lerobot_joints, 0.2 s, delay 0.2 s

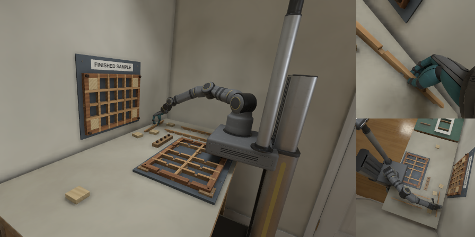R joints 38 78 40 52 -33 26 -18, 666 -164 819, 0 0 -100, 100 9 0, 7, tips 13 29 104, 20 49 106, 5 49 105. Torso joints 581. Base. Camera -7 943 1236, 39 -88 -27, -90 -43 9
{"j1.pos": 38.5, "j2.pos": 78.4, "j3.pos": 40.1, "j4.pos": 51.9, "j5.pos": -33.0, "j6.pos": 26.3, "j7.pos": -18.1, "grip.pos": 9, "thumb_x.pos": 12.9, "thumb_y.pos": 29.1, "thumb_z.pos": 104.2, "index_x.pos": 19.8, "index_y.pos": 48.6, "index_z.pos": 105.7, "middle_x.pos": 5.0, "middle_y.pos": 49.0, "middle_z.pos": 104.6, "t1.pos": 581.5, "forward.pos": 0.0, "left.pos": 0.0, "turn_left.pos": 0.0}

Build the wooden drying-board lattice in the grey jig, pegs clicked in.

{"j1.pos": 35.8, "j2.pos": 57.7, "j3.pos": 28.4, "j4.pos": 74.8, "j5.pos": -32.0, "j6.pos": 17.8, "j7.pos": 3.6, "grip.pos": 0, "thumb_x.pos": 14.9, "thumb_y.pos": 44.9, "thumb_z.pos": 98.5, "index_x.pos": 18.1, "index_y.pos": 39.8, "index_z.pos": 102.7, "middle_x.pos": 5.0, "middle_y.pos": 42.1, "middle_z.pos": 101.7, "t1.pos": 581.5, "forward.pos": 0.2, "left.pos": -0.1, "turn_left.pos": 0.0}
